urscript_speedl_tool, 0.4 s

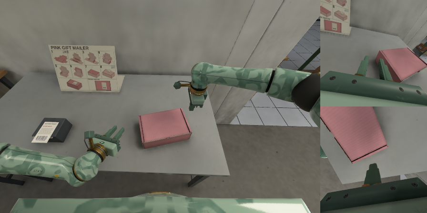R 154 505 384, 0 100 0, 1 0 100, 0. L -191 531 280, 29 35 89, 96 -6 -29, 28. Base. Head 0 52. Camera 1447, 0 79 62, 100 0 0

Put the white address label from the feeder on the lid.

speedl(in_tool([0.000, 0.000, 0.000, 0.00, 0.00, 0.00]), a=5) # right
rq_move(255) # right
speedl(in_tool([0.000, 0.000, 0.000, 0.00, 0.00, 0.00]), a=5) # left
rq_move(189) # left
set_base([0.022, 0.121, -0.227])
set_head([0.00, 0.00])
